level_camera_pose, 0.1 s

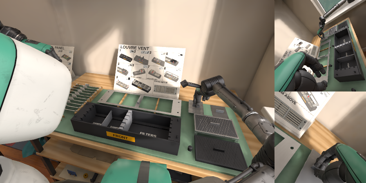R 303 456 606, 2 100 7, 28 -8 96, 0, tips 15 40 124, 24 55 125, 6 54 126, -9 40 60, -21 40 54. L -347 233 542, 20 98 2, -97 20 -13, 14, tips 15 -32 124, 24 -61 126, 7 -61 125, -10 -40 66, -21 -39 59. Base. Camera 499, -1 52 85, 100 1 0
R576614401502600507528492596000t500500500i500500500m500500500r500500500l500500500 L413558385520598502403520487014t500500500i500500500m500500500r500500500l500500500 B500500500

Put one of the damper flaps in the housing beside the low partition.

R575606401t501514495i499495498m500494497r500501497l500500499 Lr500499499
